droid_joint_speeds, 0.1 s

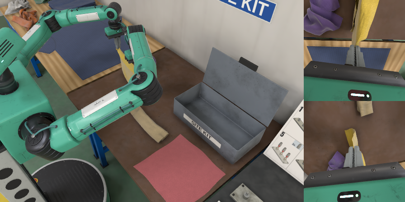R joints 113 21 -102 86 -68 89 -19, 612 -57 202, -2 0 -100, -99 16 2, 2. L joints 100 34 -84 84 97 -102 -48, 653 185 205, 1 0 -100, -99 16 -1, 2. Torso joints 509. Base. Camera 48 -903 1012, 42 56 -71, 78 -62 -2

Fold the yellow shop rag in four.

[0.07, -0.11, 0.11, -0.41, 0.07, 0.26, -0.41, 1.00, 0.16, -0.12, 0.07, -0.22, 0.09, -0.19, 0.14, 1.00, 0.001, 0.000, 0.000, 0.00]
